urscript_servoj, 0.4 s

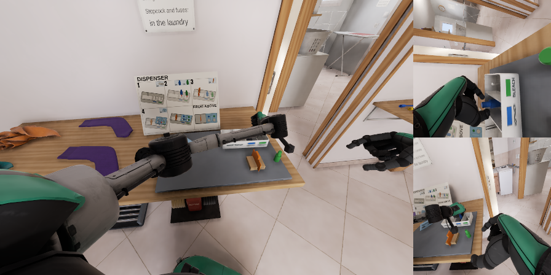R joints 51 81 -49 99 131 -47 3, 495 -268 186, -13 75 -64, 98 18 1, 39, tips 15 9 124, 15 84 125, 6 43 74, -10 40 66, -21 39 59. L joints 68 2 -70 62 3 -79 27, 658 29 73, 26 62 -74, -95 32 -6, 13, tips 14 -27 124, 15 -67 126, 7 -44 67, -10 -42 59, -22 -39 54. Torso joints 286. Base. Head 21 38. Camera 117 31 488, 69 28 -67, 36 -93 -3
servoj([0.8879, 1.4115, -0.8622, 1.7328, 2.2943, -0.8200, 0.0490]) # right
rq_move(151) # right
set_thumb([0.015, 0.009, 0.124]) # right
set_index([0.015, 0.084, 0.125]) # right
set_middle([0.006, 0.043, 0.074]) # right
set_ring([-0.010, 0.040, 0.066]) # right
set_little([-0.021, 0.039, 0.059]) # right
servoj([1.1852, 0.0394, -1.2267, 1.0805, 0.0459, -1.3846, 0.4668]) # left
rq_move(220) # left
set_thumb([0.014, -0.027, 0.124]) # left
set_index([0.015, -0.067, 0.126]) # left
set_middle([0.007, -0.044, 0.067]) # left
set_ring([-0.010, -0.042, 0.059]) # left
set_little([-0.022, -0.039, 0.054]) # left
set_torso([0.286])
set_base([0.000, 0.000, 0.0000])
set_head([0.3650, 0.6577])

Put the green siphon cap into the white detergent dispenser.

servoj([0.9408, 1.2945, -0.9181, 1.7659, 2.0387, -0.7409, 0.2511]) # right
rq_move(206) # right
set_thumb([0.015, 0.024, 0.125]) # right
set_index([0.015, 0.070, 0.125]) # right
set_middle([0.006, 0.044, 0.074]) # right
servoj([1.1898, 0.1070, -1.1742, 1.2241, 0.0724, -1.4686, 0.4604]) # left
rq_move(155) # left
set_thumb([0.015, -0.010, 0.124]) # left
set_index([0.015, -0.083, 0.126]) # left
set_middle([0.006, -0.044, 0.072]) # left
set_ring([-0.010, -0.041, 0.065]) # left
set_little([-0.021, -0.039, 0.060]) # left
set_base([0.000, 0.000, -0.0001])
